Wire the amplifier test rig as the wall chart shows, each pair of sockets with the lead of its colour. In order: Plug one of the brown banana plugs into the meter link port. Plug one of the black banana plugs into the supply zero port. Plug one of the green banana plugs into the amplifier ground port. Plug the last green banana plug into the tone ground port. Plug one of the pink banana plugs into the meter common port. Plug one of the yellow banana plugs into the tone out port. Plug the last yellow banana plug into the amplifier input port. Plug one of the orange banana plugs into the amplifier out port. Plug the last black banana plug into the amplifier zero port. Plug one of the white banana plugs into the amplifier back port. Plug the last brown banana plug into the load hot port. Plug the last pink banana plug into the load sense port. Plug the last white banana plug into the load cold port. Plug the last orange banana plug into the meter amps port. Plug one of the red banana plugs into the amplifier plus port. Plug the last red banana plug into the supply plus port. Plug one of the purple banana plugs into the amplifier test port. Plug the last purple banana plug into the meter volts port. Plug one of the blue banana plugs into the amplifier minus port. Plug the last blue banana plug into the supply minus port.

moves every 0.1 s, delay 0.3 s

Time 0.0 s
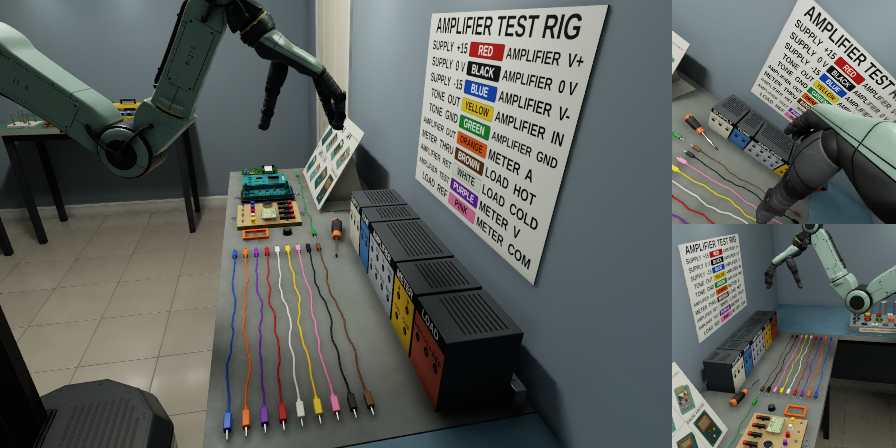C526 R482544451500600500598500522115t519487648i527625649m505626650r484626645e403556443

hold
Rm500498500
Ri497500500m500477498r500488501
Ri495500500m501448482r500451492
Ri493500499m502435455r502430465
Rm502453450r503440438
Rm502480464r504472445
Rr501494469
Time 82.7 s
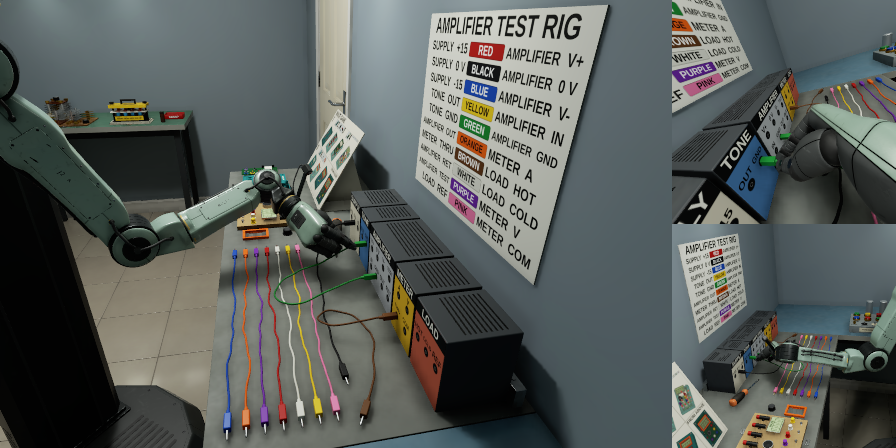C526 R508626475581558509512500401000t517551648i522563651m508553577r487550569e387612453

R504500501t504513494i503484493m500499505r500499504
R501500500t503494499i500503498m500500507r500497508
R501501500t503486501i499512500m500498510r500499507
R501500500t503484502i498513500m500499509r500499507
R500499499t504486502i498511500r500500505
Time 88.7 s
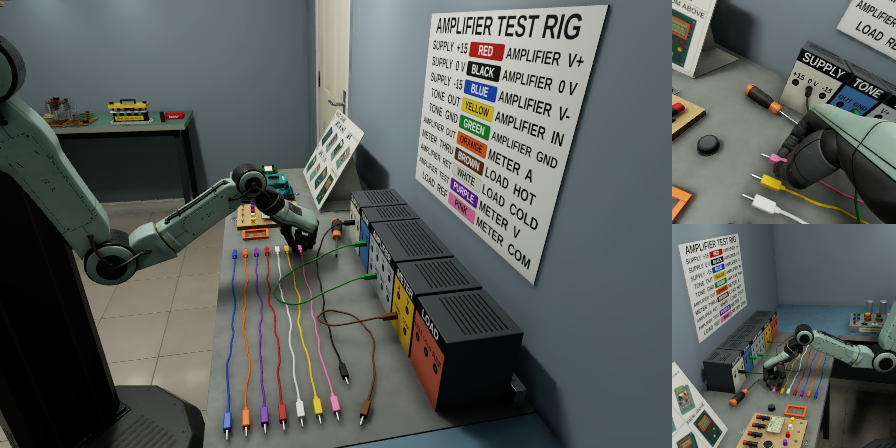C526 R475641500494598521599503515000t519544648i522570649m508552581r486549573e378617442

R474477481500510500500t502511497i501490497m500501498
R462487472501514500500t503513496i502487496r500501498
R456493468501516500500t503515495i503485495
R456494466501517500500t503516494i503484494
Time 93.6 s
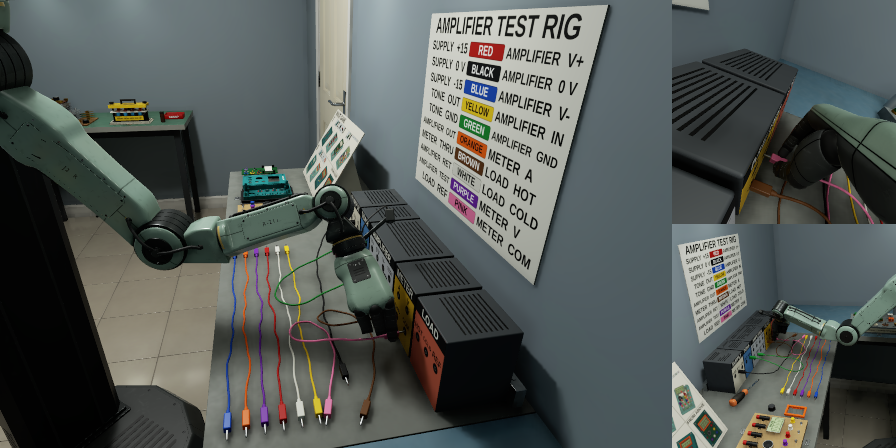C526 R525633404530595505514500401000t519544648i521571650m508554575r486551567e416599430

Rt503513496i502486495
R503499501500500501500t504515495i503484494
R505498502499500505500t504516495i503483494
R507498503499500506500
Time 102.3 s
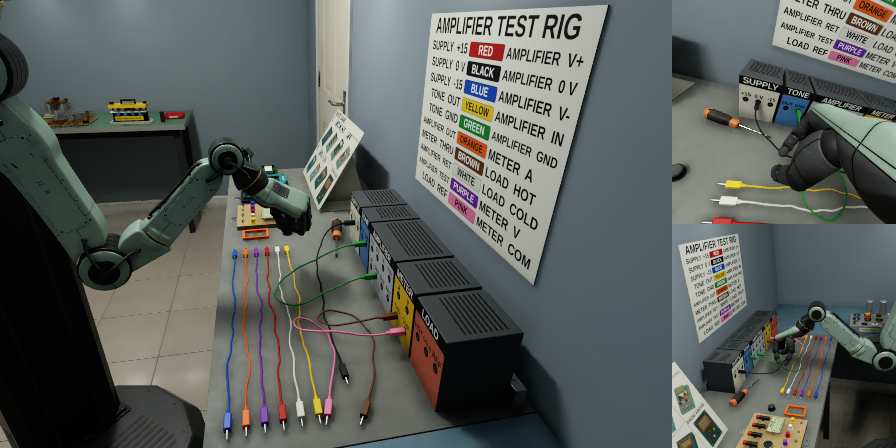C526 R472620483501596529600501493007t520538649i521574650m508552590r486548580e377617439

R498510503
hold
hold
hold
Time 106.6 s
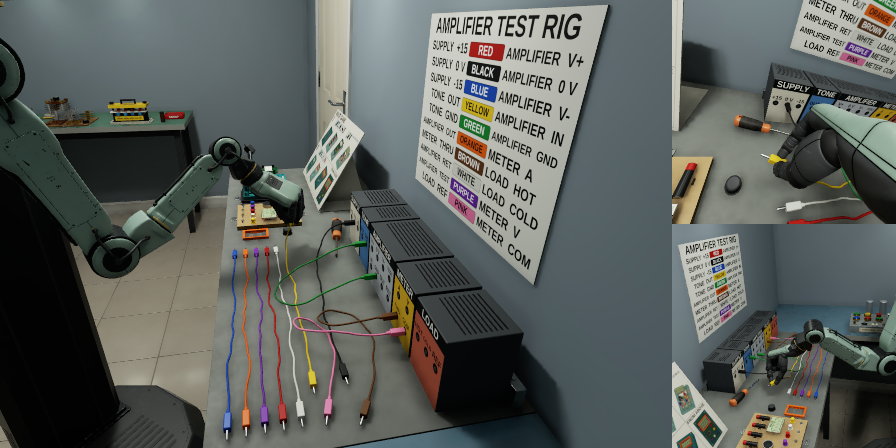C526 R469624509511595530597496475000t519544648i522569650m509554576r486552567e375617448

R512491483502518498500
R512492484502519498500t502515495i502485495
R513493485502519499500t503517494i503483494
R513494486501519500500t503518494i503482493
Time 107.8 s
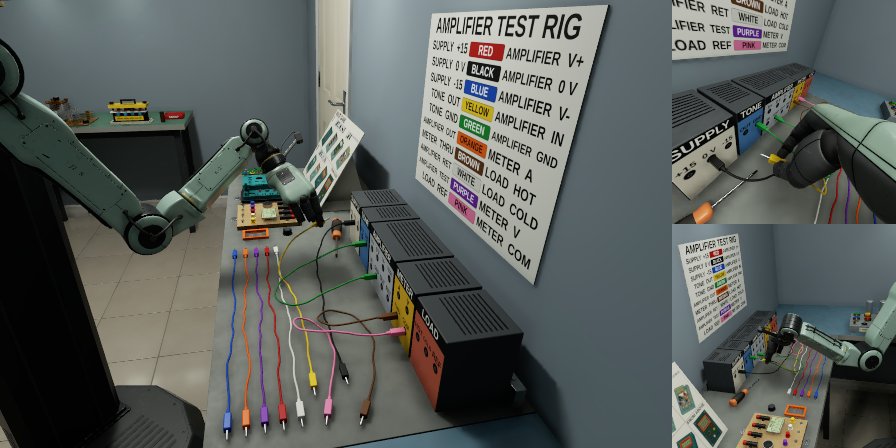C526 R488615488536592514540498408000t519544648i522569650m509554576r486552567e392607460

R521513496500510503500
R519515500500505502500
R516515502
R509509502
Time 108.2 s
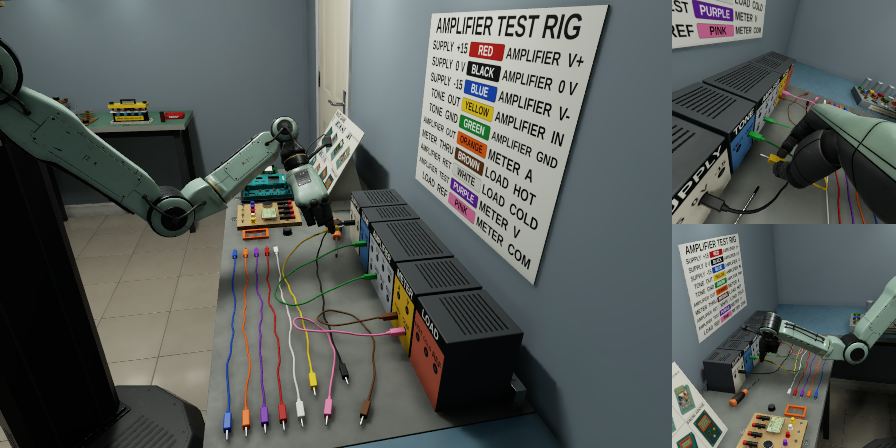C526 R497618484532594505515501401000t519544648i523569650m509554576r486552567e405599465

hold
R500499500t503515495i502485495
Rt502509497i500491497
Rt502507498i500493498
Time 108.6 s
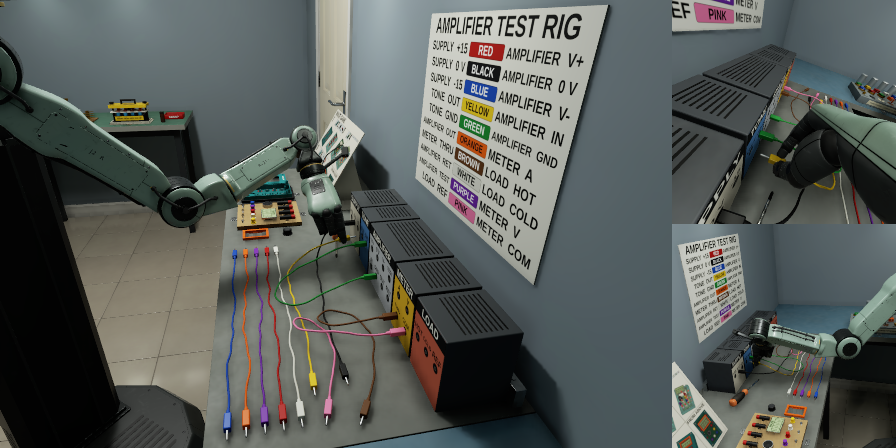C526 R504624484531595504510501401000t519544648i523569650m509554576r486552567e410594467

hold
hold
hold
R505500501
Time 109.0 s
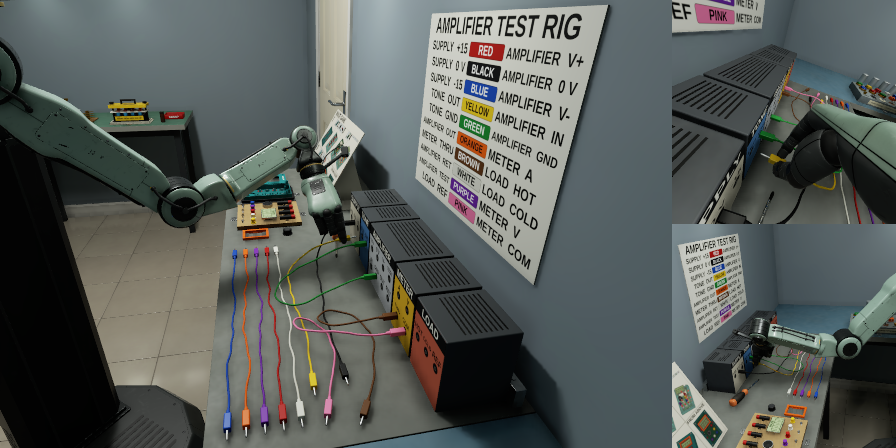C526 R504624484531595504510501401000t520543648i522569650m509554576r486552567e409594467

R509500502
R510500502
R508500502
R507499501
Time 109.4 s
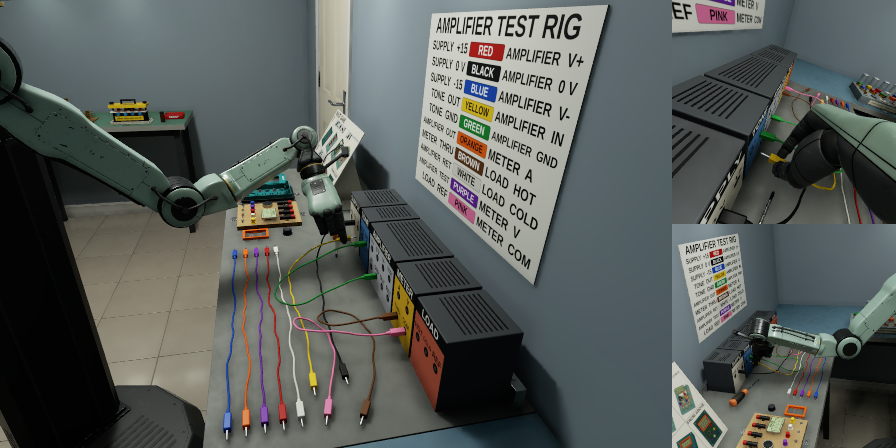C526 R504624484531595504511501401000t520543648i521569650m509554576r486552567e410594467

R506499501500500501500
hold
R502499500t502509498i501491497
Rt503511497i502489496
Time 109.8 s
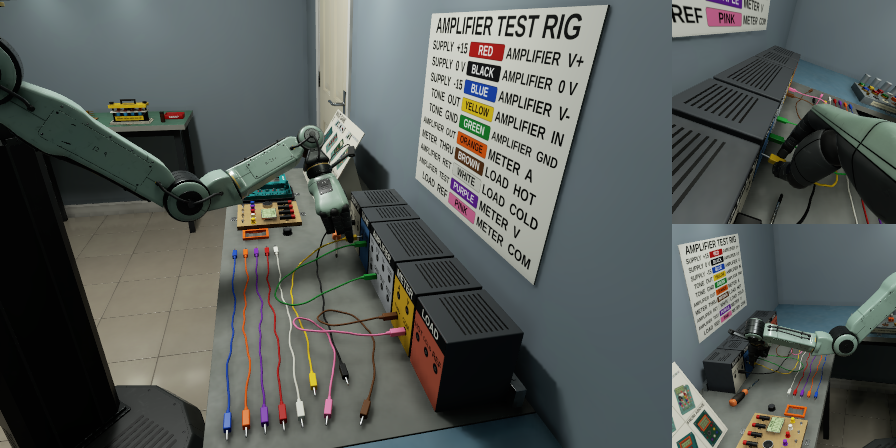C526 R508624485531595504510501401000t520543648i521569650m509554576r486552567e413591468

Rt503512496i502487495
R502500500500500500500t504515495i503484494
R505499501499500503500t504517494i503483494
R507497502499500506500t504518494i503482493
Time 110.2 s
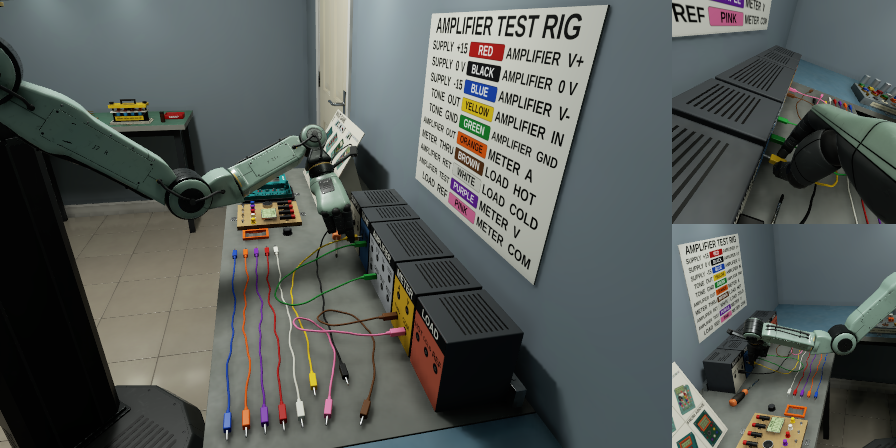C526 R509624485530595504510501401000t519543648i521569650m509554576r486552567e414590468

R508497501499500506500t504517494
R507498500500500504500
R505500500500500502500
R504501501500500501500
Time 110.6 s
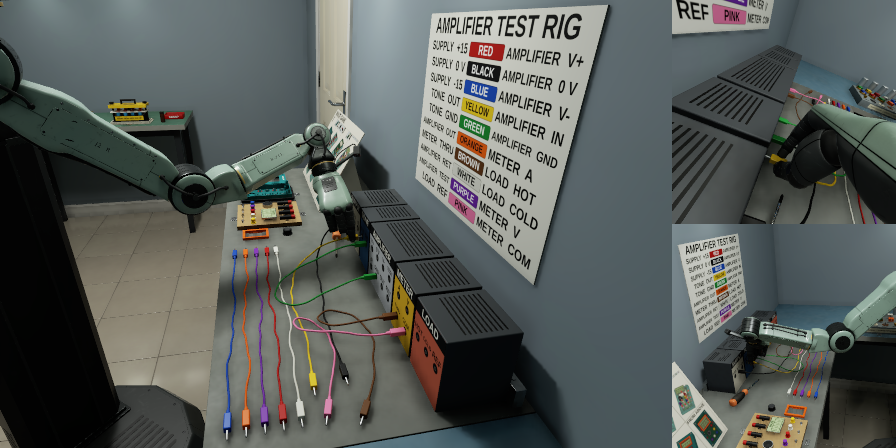C526 R509624485526596503510500401000t519544648i522569650m509554576r486552567e417587470

R504500502
R505500503
R505500502
R505500501500499498500t504512496i502486495
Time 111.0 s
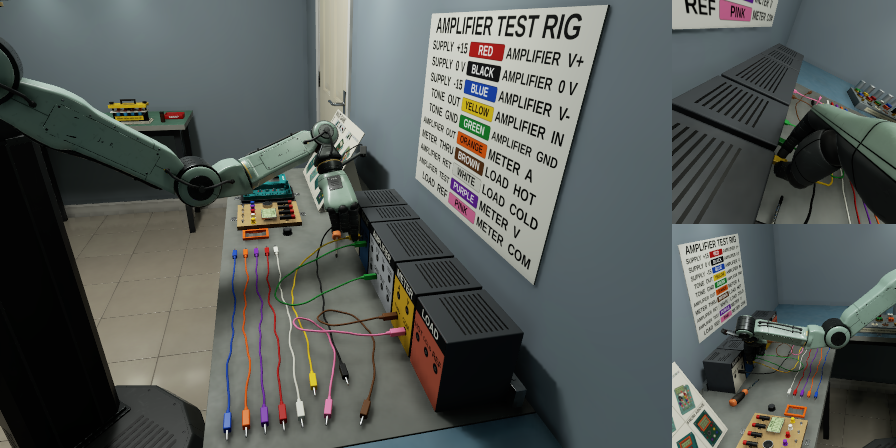C526 R511623485521598502510500400000t518544648i522569650m509554576r486552567e420583471

R503500501500499492500t502504499i501495499
R500501501500499486500t501499500i500501500
R498502501499498483500
R496502500499498483500t501499500
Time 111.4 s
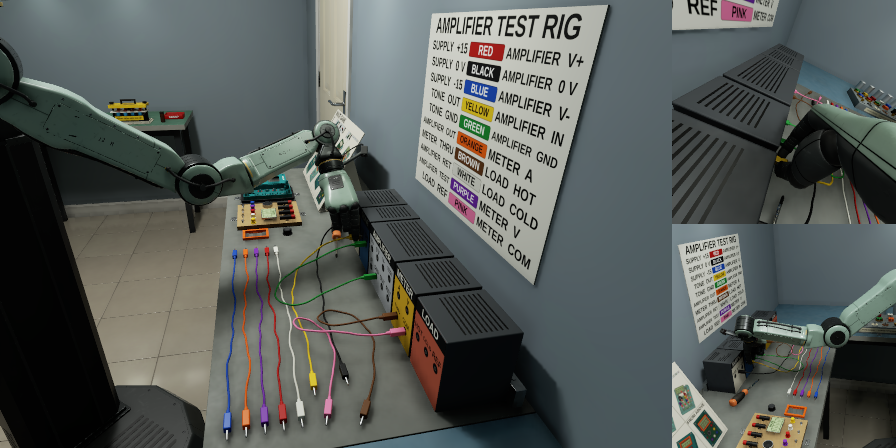C526 R511623486521598502510500400000t517545648i521570650m509554576r486552567e420583471

R495502500499498483500t501499500i500500499
R494502499499499483500t501498500i500502500
R489504498499499483500t501498500
R485506498499498483500t502498501i500500501m499499514r500496512
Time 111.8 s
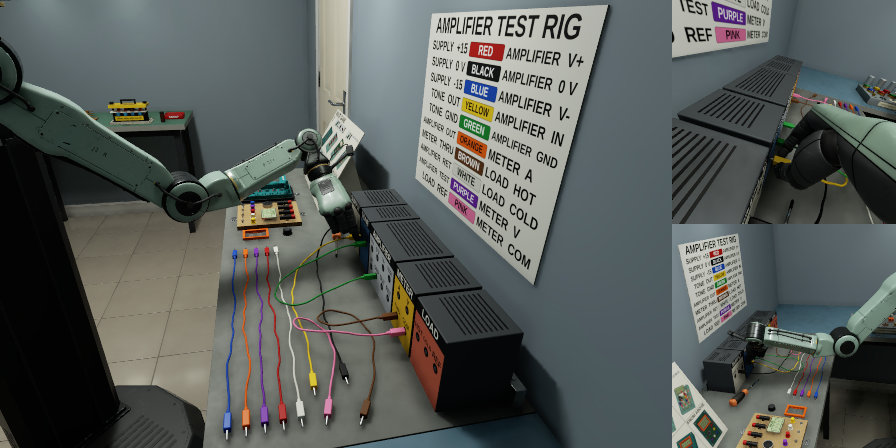C526 R512623486542591502512497401001t517543648i521572650m509554576r486552567e410593468

R483507497499498483500i500495500
R484506497500499483500i500494500
R489505498500499484500i501493500
R494504499499499485500i501494500
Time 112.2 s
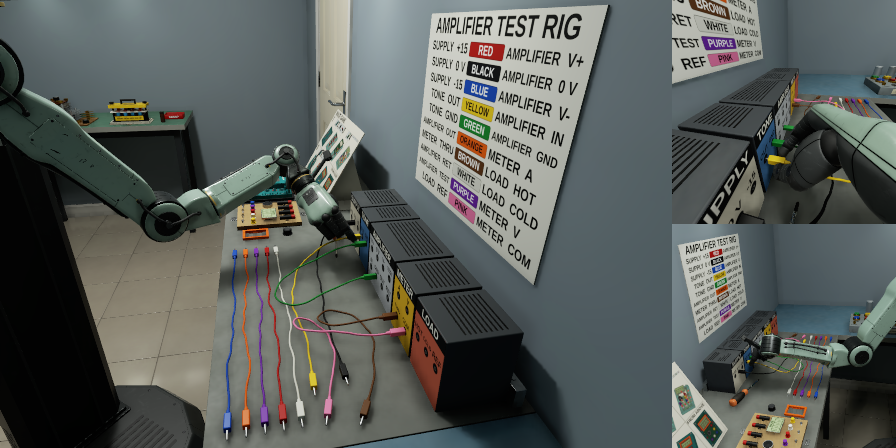C526 R508624485564577502513492401004t519540648i521573651m508553579r486551570e397604463

R498503499499499490500t500502499i501496499
Rt500510498i501491497m500500498r500500499
Rt500502500i500497500m501500500r500500501
Rt500503501i501496500
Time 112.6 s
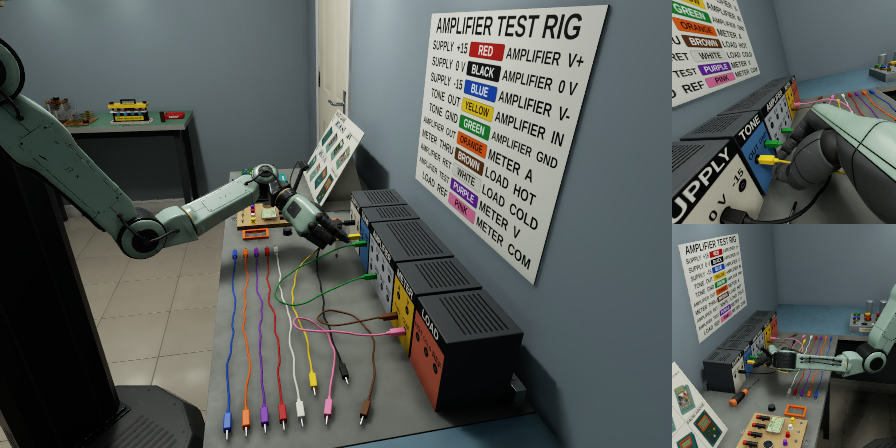C526 R504625485580559503513488401001t520539649i522566651m508553590r486548579e386611458

R499500501t500503500i500501500m500500501
R501500501t500505500
R504500500t500507500
R506499501
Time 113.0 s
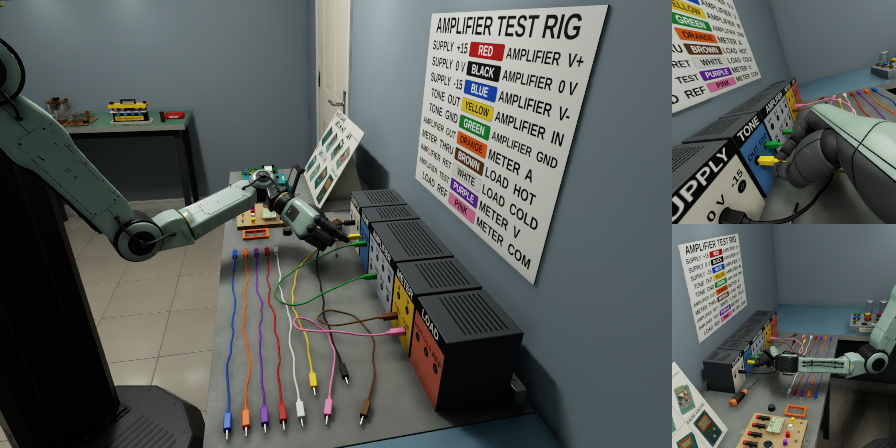C526 R504626484582557503513488402000t519543649i522564651m508553589r486548580e385611457

R509500501t501506498i501493498r500500499
R511500502t502516494i503481493m500500497r500501497
R511500504t505527489i506470487m500500496r500500496
R512500504t506533485i507466482r500500496
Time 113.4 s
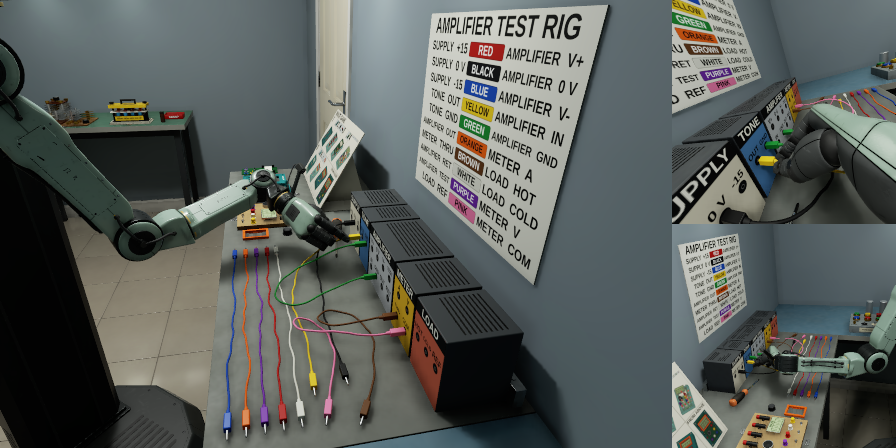C526 R505626484582557503513488402000t518546650i522563651m508553590r486548580e386611457

R514501502t506531486m500500496r500500497
R512501501m500500496r500500497
R512501503m500500496r500501497
R512502504m500500496r500501497
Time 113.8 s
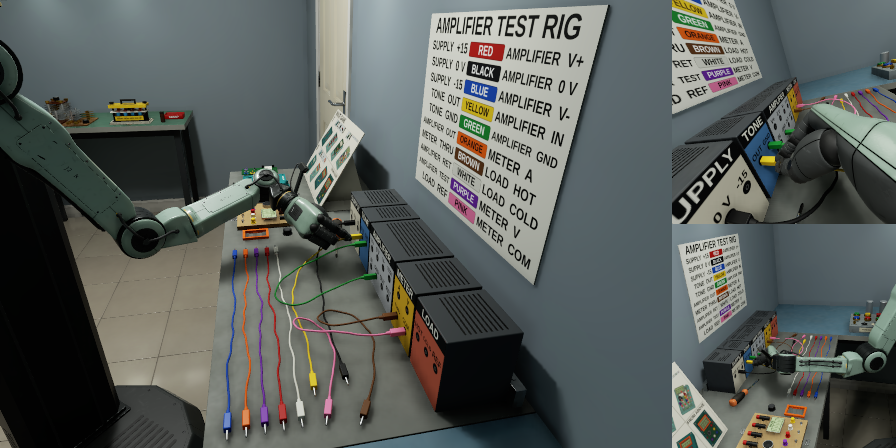C526 R507625485582557503512488402000t517549648i523559649m508553586r486548576e388610459

Rm500500496r500501497
Rr500501497
Rm500500497r500501497
Rm500501497r500501497
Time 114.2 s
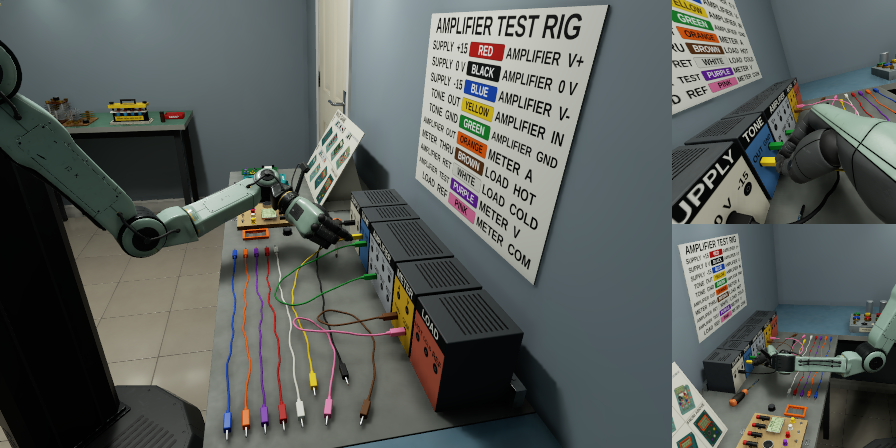C526 R507625485582557503512487402000t516549648i523559649m508553582r486549573e388610459

R509502503t507528487i506471485m500501499r500500499
R504500501t505514494i502487494m500499504r500499504
R501500500t504496499i499508500m500499510r500500508
R500500500t503489501i497518502m500501509r500500508
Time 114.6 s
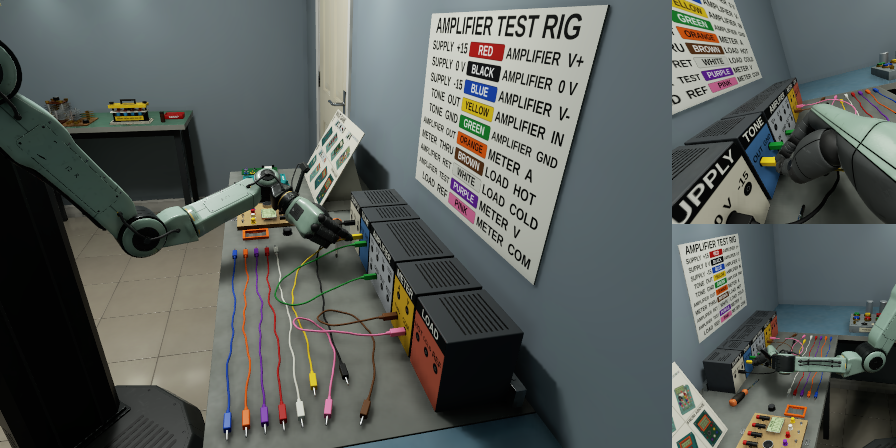C526 R507625485582557503512488401000t516549648i523559649m508554576r486551568e388610459

R499500499t504488501i498517501m500501508r500499507
R498499499i498517501m500500505
R498495498500498502500t500497500i499504499
R495485495498495506500t499500500i500499500
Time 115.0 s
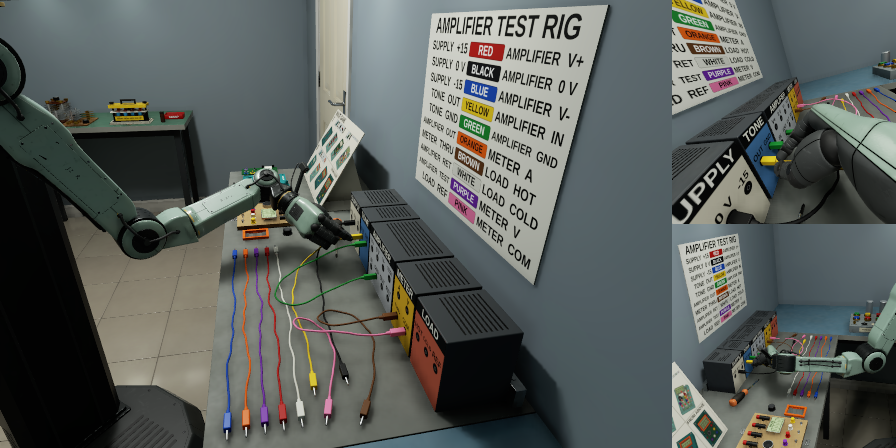C526 R507625485582557503513488402000t519542648i522569650m508553586r486550576e387610458

R492478489496492510500t499501500
R491477482495490512500
R492480476494488512500
R493484472492488512500
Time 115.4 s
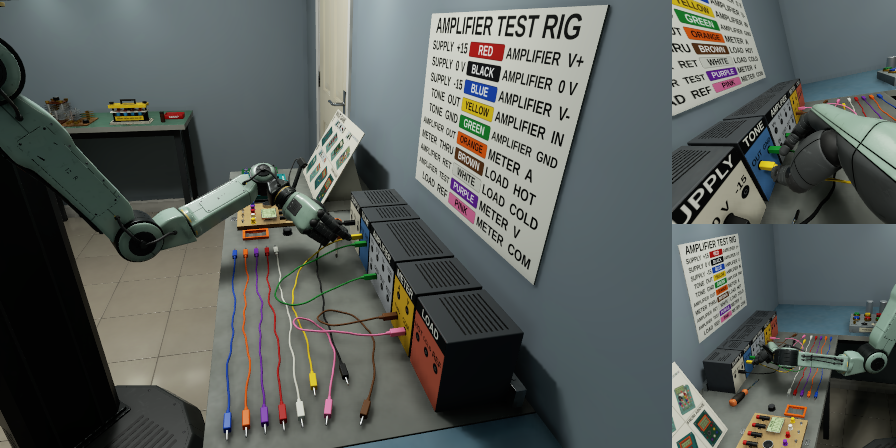C526 R505622484580560506517487402009t520537649i521577650m508553590r486549579e386611457

R494487469491489512500
R494488466490489512500
R494491464489489512500
R495493462489489511500
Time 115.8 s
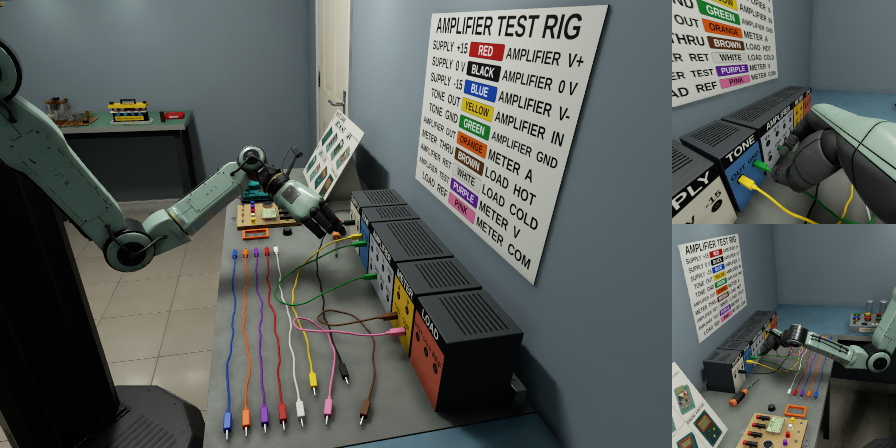C526 R501614474566575512536483408008t519537649i521575650m508553590r486549579e384614450

R496495461489489511500
R496497461489489511500
R496498460489489510500
R496499459488489510500
